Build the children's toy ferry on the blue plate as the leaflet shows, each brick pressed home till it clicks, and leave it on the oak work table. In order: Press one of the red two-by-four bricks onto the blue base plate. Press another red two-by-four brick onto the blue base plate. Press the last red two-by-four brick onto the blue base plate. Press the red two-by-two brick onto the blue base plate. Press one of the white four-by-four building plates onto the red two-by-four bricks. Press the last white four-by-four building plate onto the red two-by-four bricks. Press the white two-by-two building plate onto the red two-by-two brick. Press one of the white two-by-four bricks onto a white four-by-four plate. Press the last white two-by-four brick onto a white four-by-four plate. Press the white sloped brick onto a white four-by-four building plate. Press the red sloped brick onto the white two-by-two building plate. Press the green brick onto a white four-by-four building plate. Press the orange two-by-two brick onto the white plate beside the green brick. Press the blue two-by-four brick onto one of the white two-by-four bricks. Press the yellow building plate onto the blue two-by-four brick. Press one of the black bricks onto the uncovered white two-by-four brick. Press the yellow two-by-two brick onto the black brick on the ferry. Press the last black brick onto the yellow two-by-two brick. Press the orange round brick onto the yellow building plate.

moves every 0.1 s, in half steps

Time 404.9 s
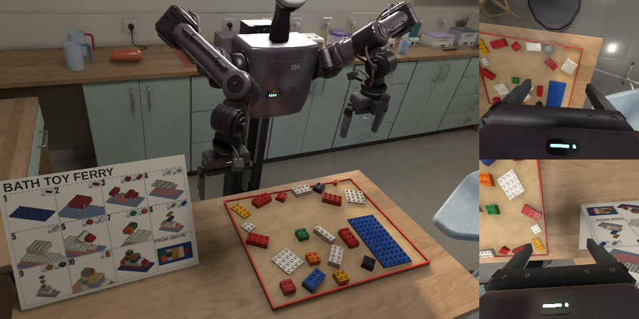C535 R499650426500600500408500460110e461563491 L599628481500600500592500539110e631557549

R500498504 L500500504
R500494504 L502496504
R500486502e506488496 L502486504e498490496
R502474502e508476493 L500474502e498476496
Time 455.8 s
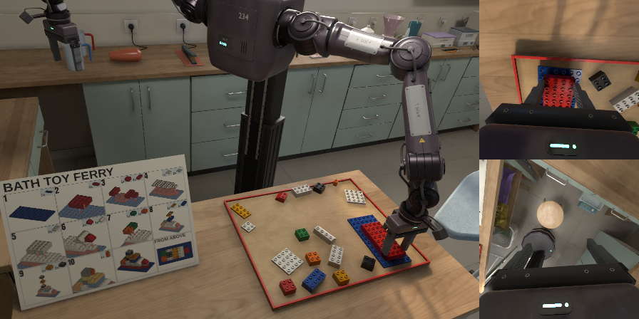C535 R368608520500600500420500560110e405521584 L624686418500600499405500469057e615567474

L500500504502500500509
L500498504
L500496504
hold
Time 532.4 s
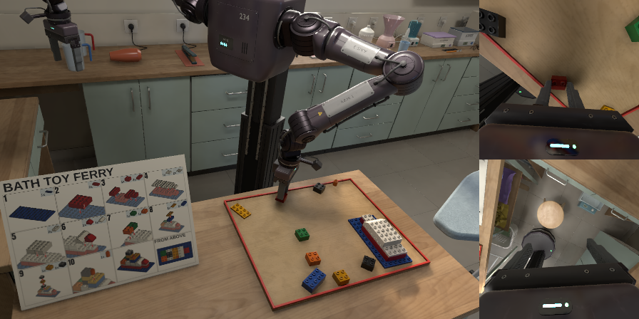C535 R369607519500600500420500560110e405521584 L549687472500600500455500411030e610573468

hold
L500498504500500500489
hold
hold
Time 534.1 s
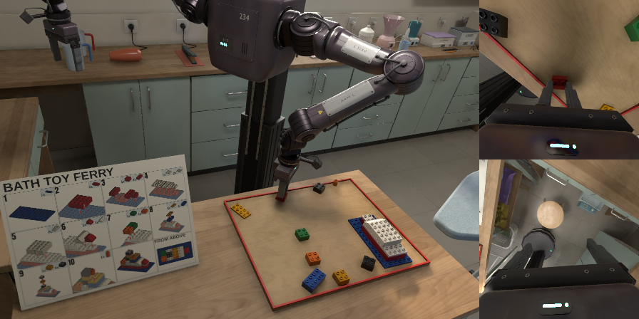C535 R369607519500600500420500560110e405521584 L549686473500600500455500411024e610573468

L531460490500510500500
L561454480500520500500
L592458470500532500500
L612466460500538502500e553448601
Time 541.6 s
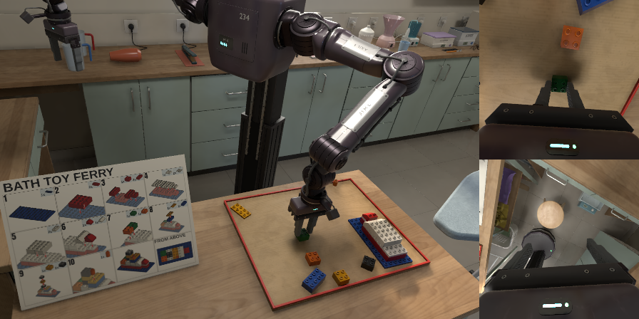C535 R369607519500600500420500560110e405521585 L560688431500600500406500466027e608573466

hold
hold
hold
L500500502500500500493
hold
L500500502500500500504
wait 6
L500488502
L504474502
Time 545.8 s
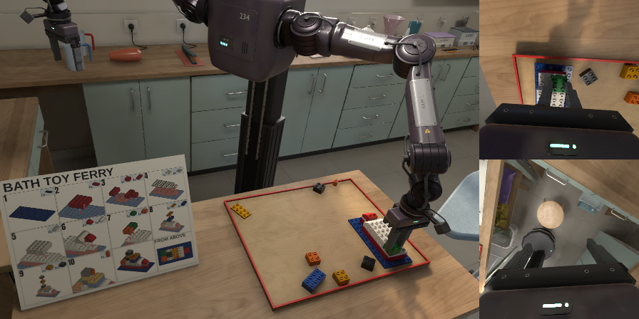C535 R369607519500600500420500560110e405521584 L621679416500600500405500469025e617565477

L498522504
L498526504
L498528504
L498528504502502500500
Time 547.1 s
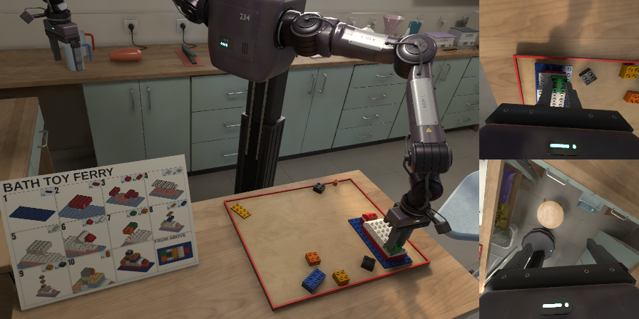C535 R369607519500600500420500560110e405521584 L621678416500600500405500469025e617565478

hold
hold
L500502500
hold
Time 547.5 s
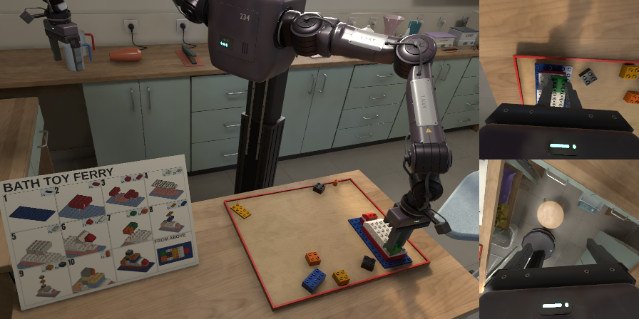C535 R369607519500600500420500560110e405521584 L621678415500600500405500469025e617565477

L498500506
L499502508
L498504506
L500506504
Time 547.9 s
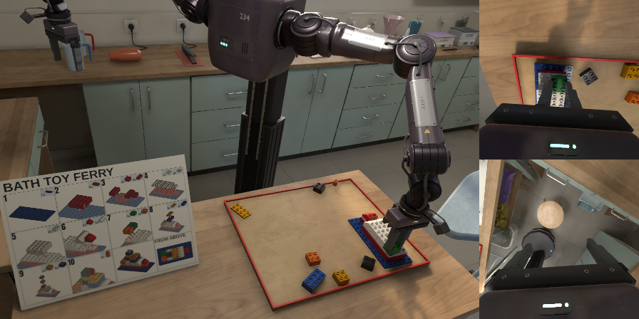C535 R369607519500600500420500560110e405521584 L621679416500600500405500469025e617565477

L500510504
L500516504
L500520504
L500520502
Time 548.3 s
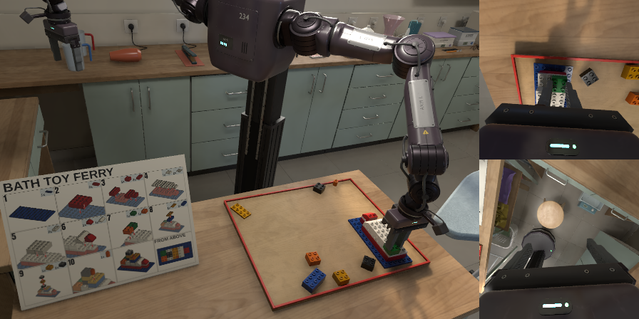C535 R369607519500600500420500560110e405521584 L620680416500600499405500469025e617566477

hold
hold
hold
L500510504502500502514
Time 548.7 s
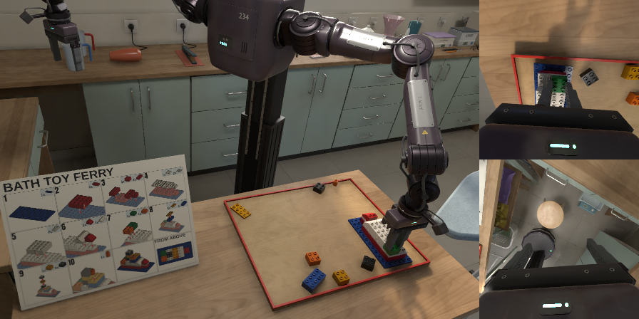C535 R369608519500600500420500560110e405521584 L620680416500600499405500469025e617566476

L500500504502500502509
L500498504
L500498502500500500500
L500496504
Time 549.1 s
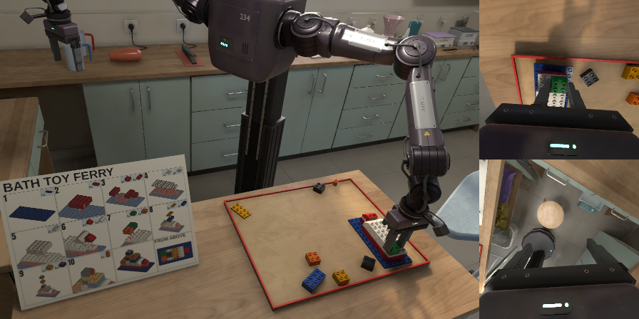C535 R369607518500600500420500560110e405521584 L621680416500600500405500469034e617566477

hold
hold
hold
hold
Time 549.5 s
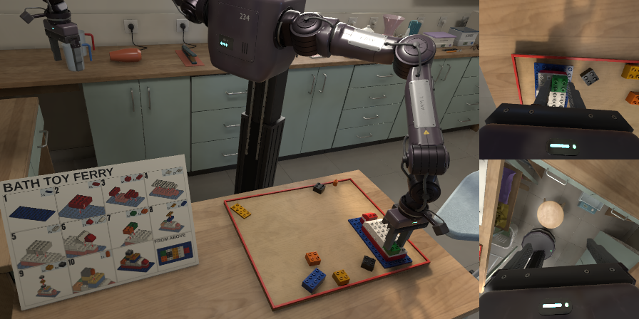C535 R369607519500600500420500560110e405521584 L621679416500600500405500469034e617565477

L498486502
L492474503500498500505
L464476498500486500500
L429486493500472500500
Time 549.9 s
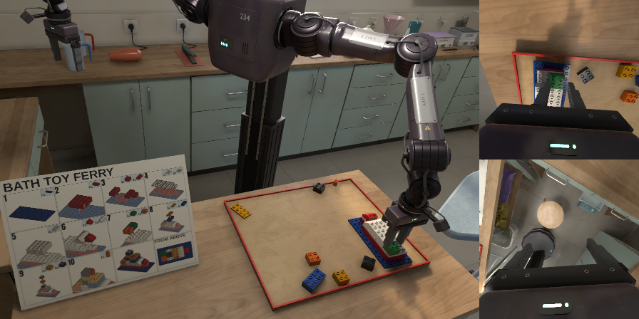C535 R369607519500600500420500560110e405521584 L617676416500600500406500465034e618564478

L399500489500460500500
L381512484500454500500
L375520484500452500500
L375522484500450500500
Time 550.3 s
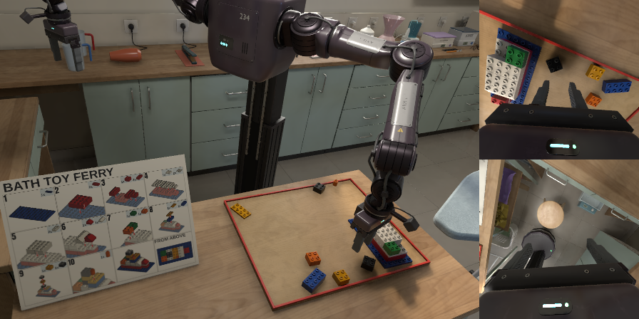C535 R369607519500600500420500560110e405521584 L593678412500600500423500436039e613569472

L381522488500452500500
L393522489500458500500
L417518492498466500500e457520461
L444512496498476500500
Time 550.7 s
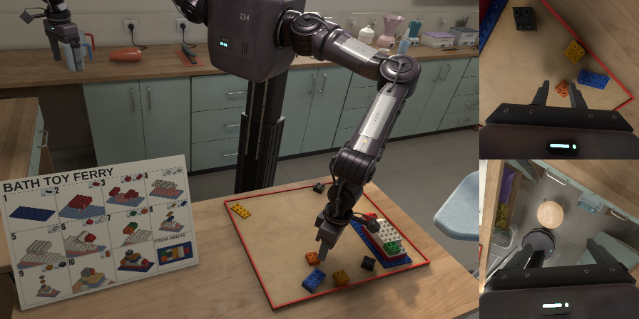C535 R369607519500600500420500560110e405521585 L570684409500600500447500415039e604575462

L472504498500488500500
hold
hold
hold
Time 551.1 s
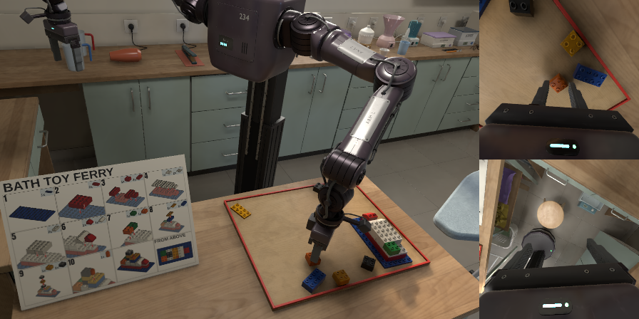C535 R369607519500600500420500560110e405521585 L566684409500600500452500412039e602576461

L500498502
hold
L498502502
L500508504
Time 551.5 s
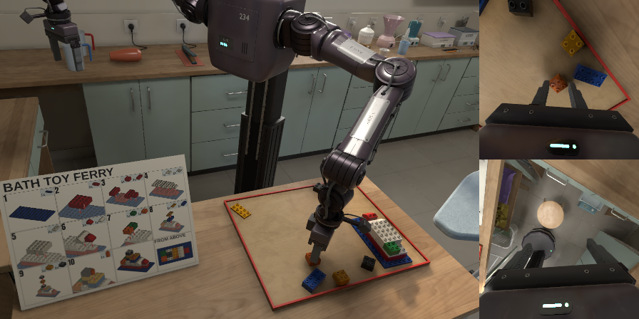C535 R369607519500600500420500560110e405521585 L566685408500600500452500413039e602576461

L502514504
L500514504
L500508504
L500502502
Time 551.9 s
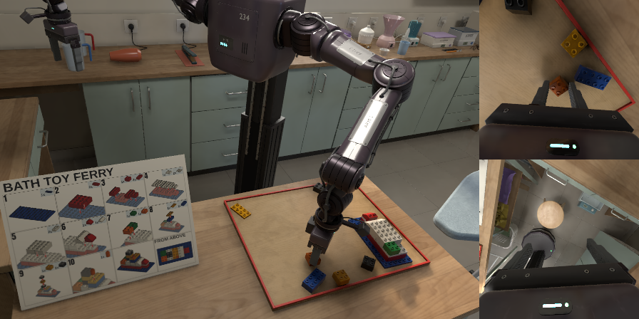C535 R369607519500600500420500560110e405521585 L566688409500600500452500412039e601577460

hold
hold
L500498502498502500487
hold
L500498504500500500500
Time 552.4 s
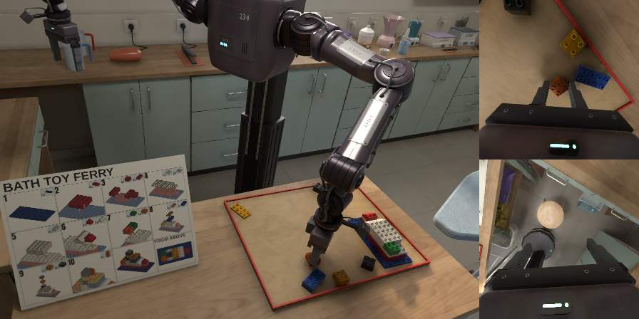C535 R369607519500600500420500560110e405521585 L566688409500600500451500413039e601577460

hold
L498498502
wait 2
L500500502500500500493
L500500502500500500504
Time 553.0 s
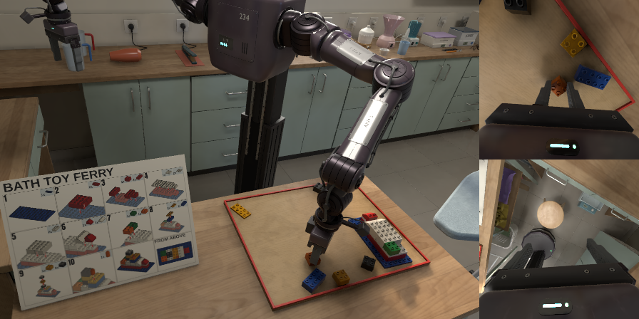C535 R369607519500600500420500560110e405521585 L566687409500600500451500413031e601577460

hold
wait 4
L500486502
L504472504
L528460506
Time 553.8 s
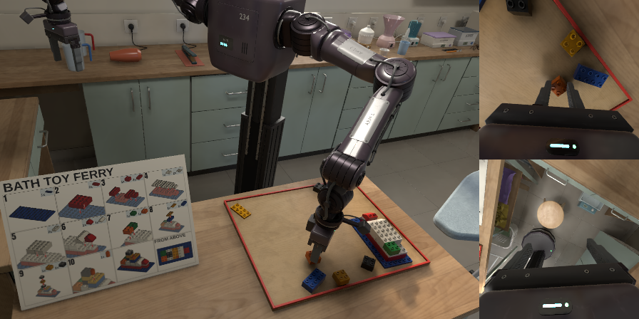C535 R369607519500600500420500560110e405521585 L566686409500600500451500413031e602576461

L561456512500498500500
L589456516
L610464519500498500500
L617472518
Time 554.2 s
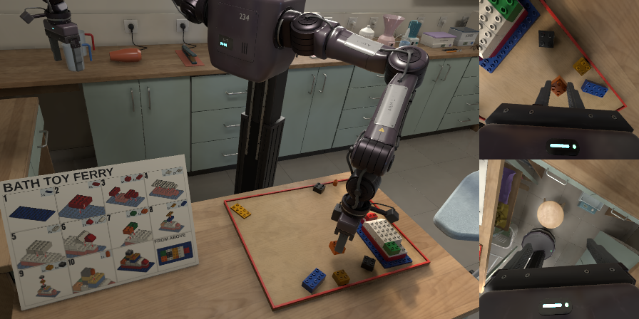C535 R369607519500600500420500560110e405521585 L584676411500600500452500412031e612570470

L619476518500498500500
L619480518
L617484518500498500500
L613488518500496500500
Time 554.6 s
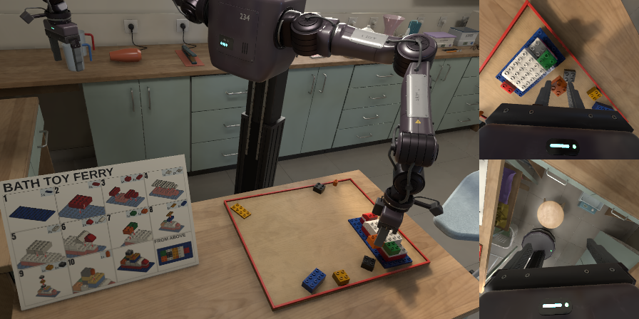C535 R369607519500600500420500560110e405521584 L611672415500600500453500412031e618564479

L606492519
L581498515
L555502510
L526504506
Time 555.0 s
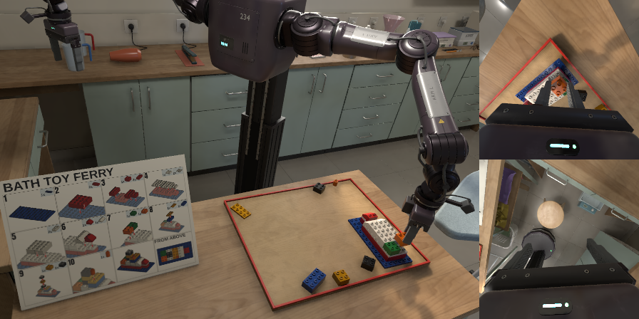C535 R369607519500600500420500560110e405521584 L628672417499600500454500411031e619563481

L506504504
L498502502
hold
hold
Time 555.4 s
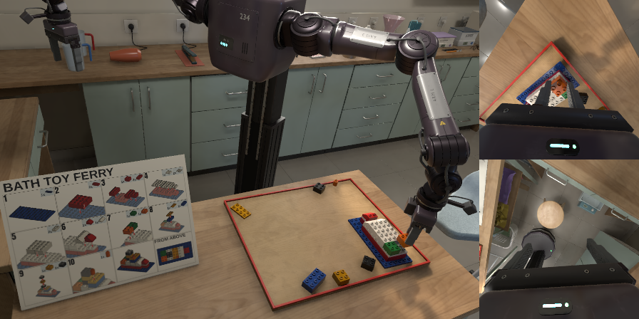C535 R369607519500600500420500560110e405521584 L630673417500600500454500411031e619563481

hold
hold
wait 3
L500510504
L500520504
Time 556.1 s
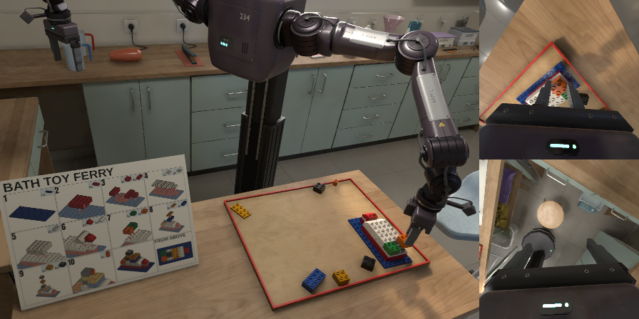C535 R369607519500600500420500560110e405521584 L630674418500600500454500411031e619563480

L500522502
L498518502
L496510504
L492504507
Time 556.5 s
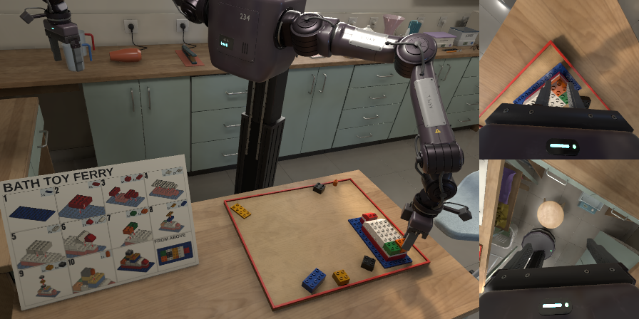C535 R369607519500600500420500560110e405521584 L630678418500600500454500411031e618565478

L494502506
L498506504
L498510504
L498514504
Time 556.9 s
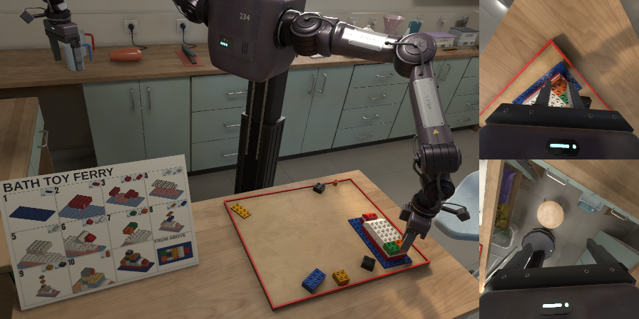C535 R369607519500600500420500560110e405521584 L629679418500600500455500411031e618565478

L498518504
L498518504
L498518504
hold
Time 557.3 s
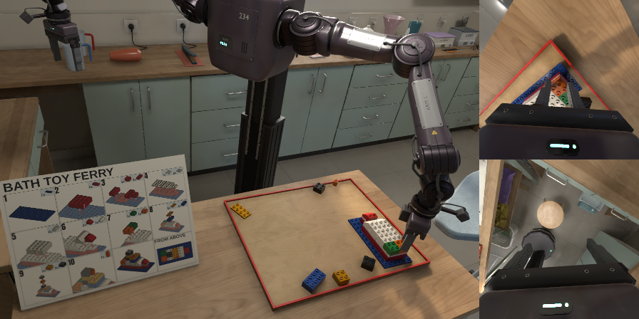C535 R369607519500600500420500560110e405521584 L629680418500600499455500411031e617565477

hold
L498508504500500500514
L498498504500500500507
L498496504
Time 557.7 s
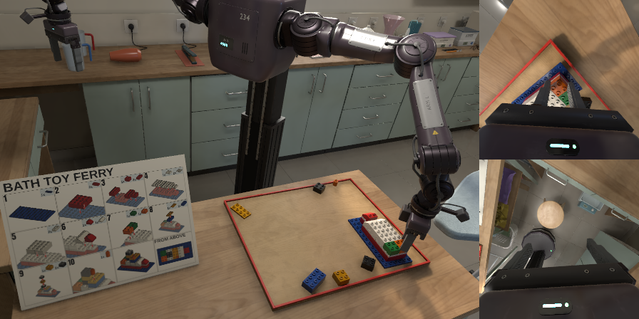C535 R369607518500600500420500560110e405521584 L629680418500600500455500411041e618565478

hold
hold
hold
hold
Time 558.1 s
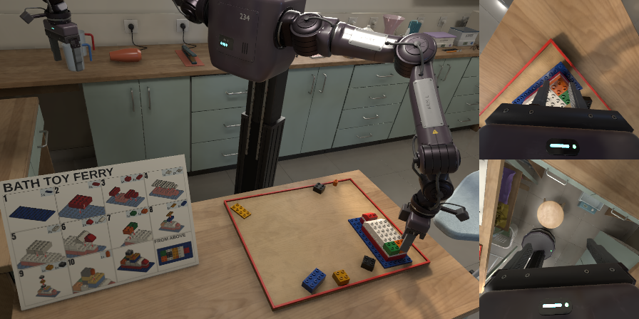C535 R369607519500600500420500560110e405521584 L629679418500600500455500411038e618565478

hold
hold
hold
L500486504e502504504
L494474500500500500525e505502508
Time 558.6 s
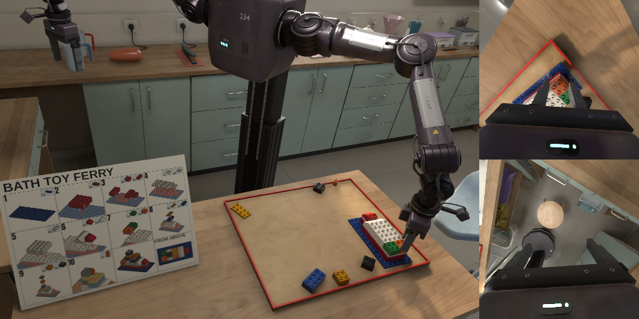C535 R369607519500600500420500560110e405521584 L629678418500600500455500411038e618565479

L463476488500504500500e500504498
L430484477500510500500
L399496463500514500500
L383508456500514500500
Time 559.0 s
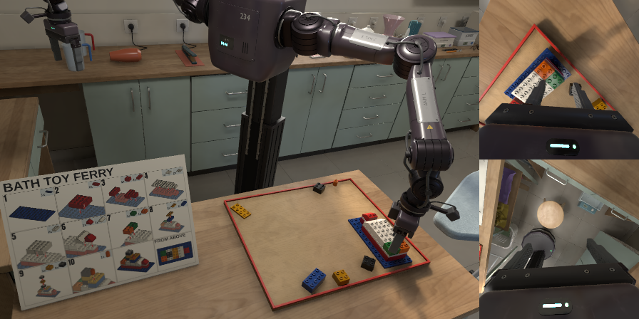C535 R369607519500600500420500560110e405521584 L616675413500600500449500414061e617566477

L377514454500514500500
L377516454500516500500
L379516456500516500500
L381518456500516500500
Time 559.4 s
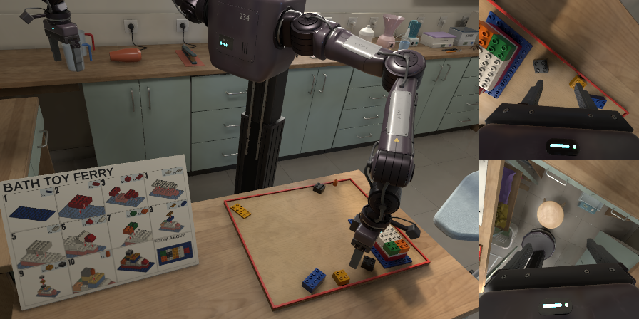C535 R369607519500600500420500560110e405521584 L588679402500600500439500421063e606573465

L385518458500514500500
L393516461500514500500
L418512471498510500500
L445508482498506500500
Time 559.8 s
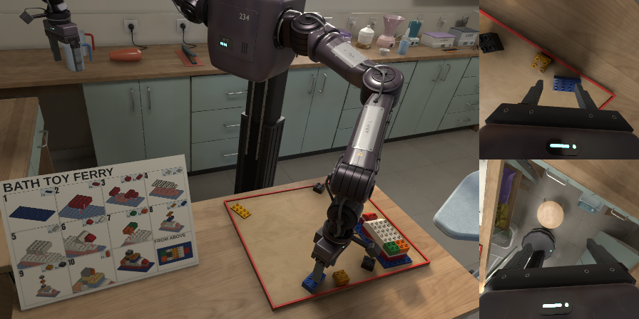C535 R369607519500600500420500560110e405521585 L566683393500600500432500427063e592580454

L474504494
hold
hold
L500498502
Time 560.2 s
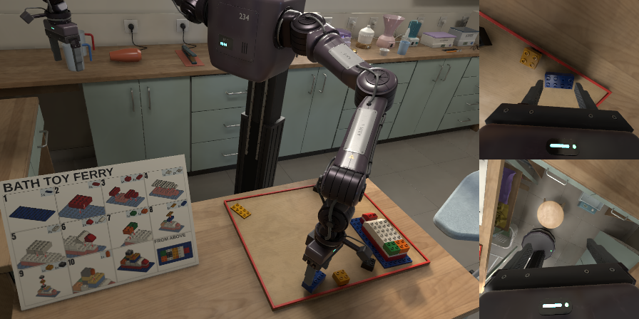C535 R369607519500600500420500560110e405520585 L562684392500600500431500428063e589581453

hold
hold
L500506504
L502514504
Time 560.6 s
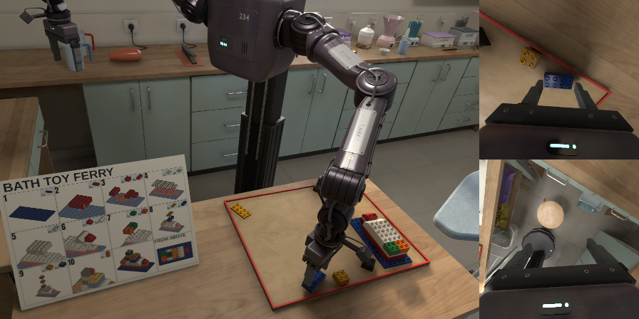C535 R369607519500600500420500560110e405521585 L562685392500600500431500428063e588581453

L502514504
L500510502
L500504502
hold
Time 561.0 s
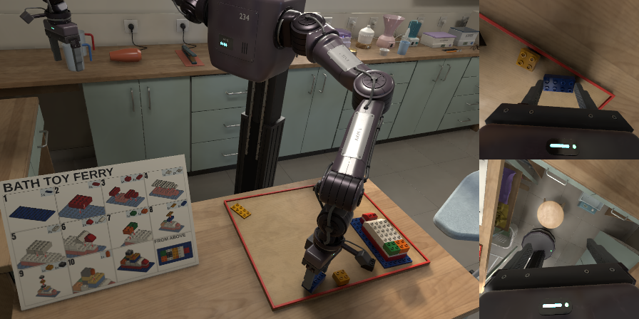C535 R369607519500600500420500560110e405521585 L562688392500600500431500428063e587582453

hold
L500498504500500500488
hold
hold
hold
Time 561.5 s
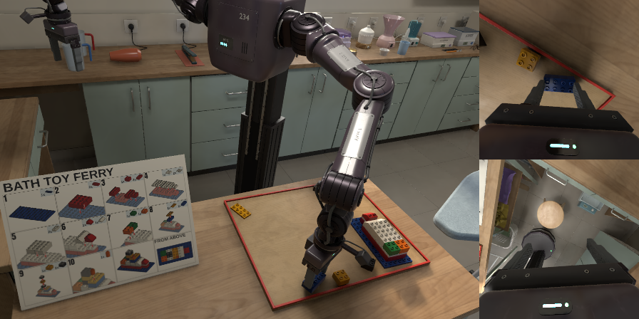C535 R369607519500600500420500560110e405521585 L562688392500600500431500428057e587582453

hold
L498498502500500500493
hold
L500498502500500500504
L500498504
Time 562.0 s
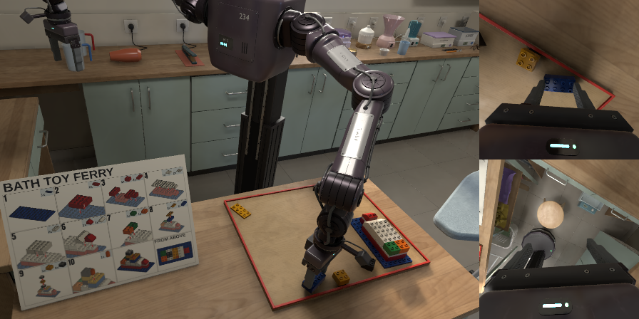C535 R369607519500600500420500560110e405521585 L562688392500600500431500428057e587582452

hold
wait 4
L500484502
L504470506500502500500e506482500
L526460522498506500500
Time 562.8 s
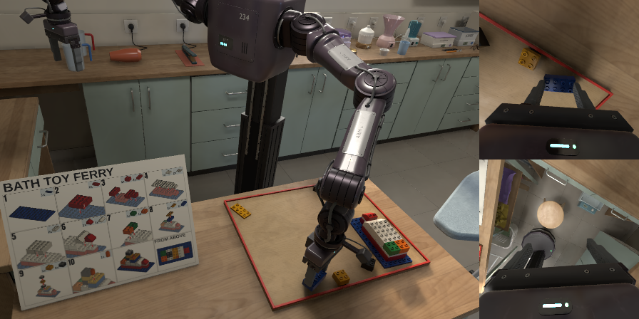C535 R369607519500600500420500560110e405520585 L563685392500600500430500428057e589580453

L553454541500512500500
L580456559500520500500
L597464574500524500500
L606472579502526500500
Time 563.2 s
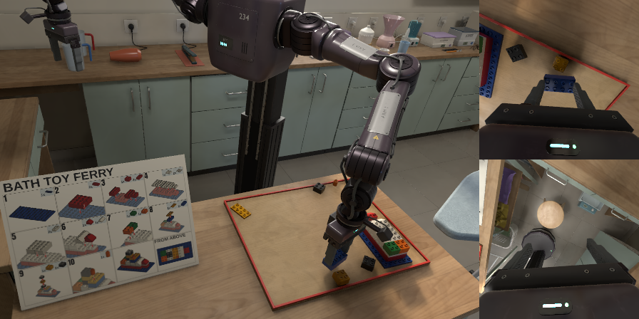C535 R369607519500600500420500560110e405521585 L576677401500600499423500437057e606572464

L605476577502526500500
L603480577500526500500
L601484577500526502500e551468579
L599488576500526502500
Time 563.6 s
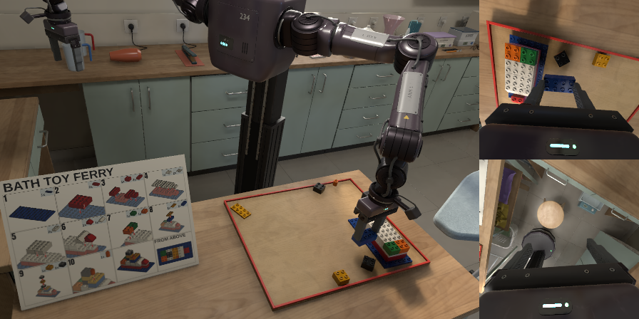C535 R369607519500600500420500560110e405521584 L602672420500600500410500456057e620564482

L591494570500524500500
L574500555502518498500
L549502537500512500500
L523504518500506500500
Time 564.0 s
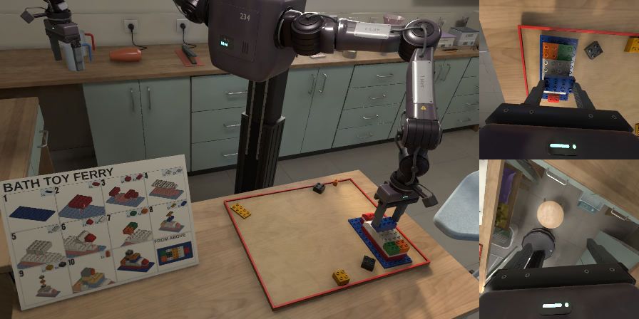C535 R369607519500600500420500560110e405521584 L618671432500600500405500469057e624558492

L509504507
L500502502
hold
hold
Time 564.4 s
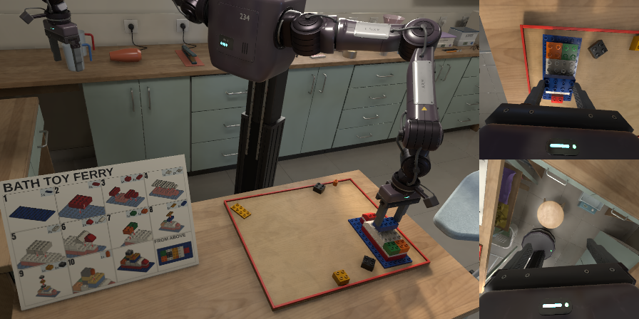C535 R369607519500600500420500560110e405521584 L619672432500600500405500470057e624558493

L498500504
L498504504
L498508502
L500510502
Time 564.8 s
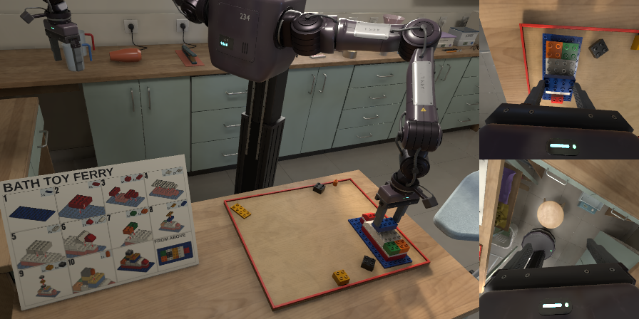C535 R369607519500600500420500560110e405521584 L619673433500600500405500470057e624559492

L500512502
L500522502
L500528502
L500534502
